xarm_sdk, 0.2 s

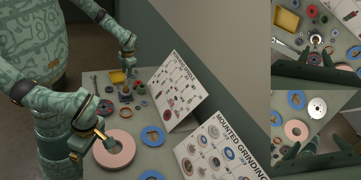R 468 -239 278, 0 0 -100, 0 -100 0, 110. L 346 296 190, -1 1 -100, 86 -52 -1, 42. Base. Camera 684 -469 811, -25 70 -67, 92 39 6
right.set_servo_cartesian([468.4, -238.7, 278.5, -180.0, 0.0, 0.0])
right.set_gripper_position(850)
left.set_servo_cartesian([345.7, 295.8, 190.0, -179.4, -0.1, 58.8])
left.set_gripper_position(324)
base.move(0.0, 0.0, 0.0)

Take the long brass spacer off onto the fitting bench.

right.set_servo_cartesian([468.6, -238.5, 278.4, -180.0, 0.0, 0.0])
left.set_servo_cartesian([345.0, 296.1, 145.6, -179.5, -0.2, 58.8])
